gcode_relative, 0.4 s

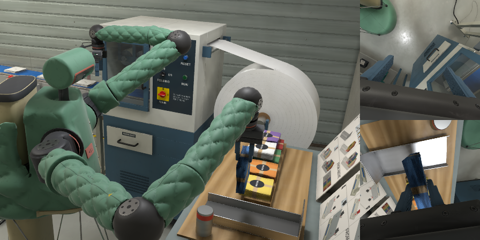R 717 -287 262, 8 14 -99, -94 34 -3, 31. L 80 648 283, 0 0 -100, 0 100 0, 110. Base. Camera 452 -1373 837, 4 92 -38, 100 -3 4

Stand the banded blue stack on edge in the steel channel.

T1 G91 G1 X0.4 Y-6.5 Z-64.8 A0.6 B1.2 C-1.8 S26.6
T2 G91 G1 X0.2 Y-0.6 Z0.3
